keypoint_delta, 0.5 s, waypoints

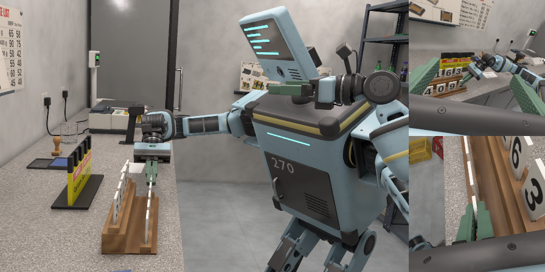R -130 369 1032, 9 66 -74, -99 1 -11, 4. L 186 58 859, -86 7 50, 50 -5 87, 110. Base. Camera 439, 2 21 98, 100 -7 0

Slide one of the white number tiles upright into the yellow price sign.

R490448511495500500504500501 L500500500 B500500500
